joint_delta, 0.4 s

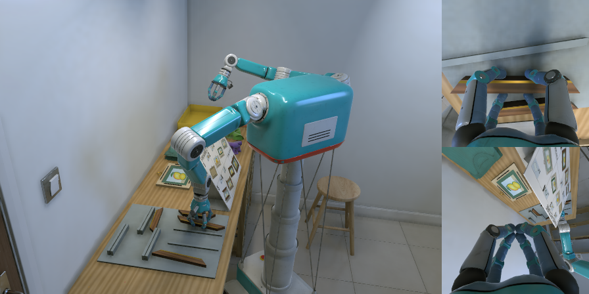R joints 85 5 -47 52 91 -80 -89, 491 144 397, -13 57 -81, -81 41 41, 5, tips 0 -9 124, 9 0 123, 0 9 123, -9 0 123. L joints -37 83 -38 122 -154 39 138, 43 472 23, 0 2 -100, 9 100 2, 45, tips 0 30 123, 29 0 123, 0 -29 123, -30 0 123. Torso joints 581. Base. Camera -1107 1143 1079, 74 -49 -46, -54 -84 4

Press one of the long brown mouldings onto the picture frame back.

R500500500501500500500499t500500499i500500500m500499500r500500500 L499500500501499501501491t500496500i495500499m500505499r504500500 B500500500
